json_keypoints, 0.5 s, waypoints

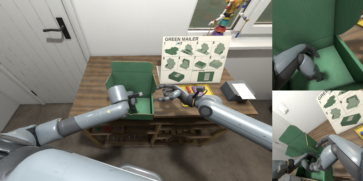R 487 -3 930, -28 93 -26, 94 21 -27, 38, tips 17 9 124, 27 83 125, 6 44 75, -13 40 66. L 463 120 805, -10 -36 -93, -91 -35 23, 39, tips 17 -8 124, 27 -84 125, 6 -44 75, -13 -41 67. Base. Head 15 52. Camera 118 18 1404, 60 16 -79, 26 -97 0
{"right": {"points": [520.2, -114.6, 960.5, 459.7, -9.5, 937.4, 514.5, 2.5, 921.7], "thumb": [17.0, 8.7, 123.6], "index": [26.8, 83.0, 124.8], "middle": [5.6, 43.8, 74.7], "ring": [-13.1, 40.1, 66.4]}, "left": {"points": [474.9, 163.4, 916.1, 436.7, 109.4, 811.7, 490.2, 130.1, 798.1], "thumb": [16.7, -8.3, 123.9], "index": [26.9, -83.8, 124.9], "middle": [5.6, -43.7, 75.1], "ring": [-13.1, -40.5, 66.7]}, "base": [0.0, 0.0, 0.000], "head": [0.262, 0.908]}

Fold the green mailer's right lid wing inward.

{"right": {"points": [527.3, -130.9, 959.1, 465.8, -26.2, 936.2, 521.3, -13.8, 920.1], "thumb": [16.3, 8.8, 123.6], "index": [26.7, 84.2, 124.7], "middle": [5.6, 43.8, 74.8], "ring": [-13.2, 40.1, 65.8]}, "left": {"points": [478.8, 165.4, 900.6, 432.8, 110.1, 798.8, 492.8, 134.1, 780.8], "thumb": [16.8, -7.9, 123.8], "index": [28.8, -100.1, 123.5], "middle": [5.6, -43.7, 74.8], "ring": [-13.2, -40.2, 66.5]}, "base": [0.1, 0.0, -0.001]}
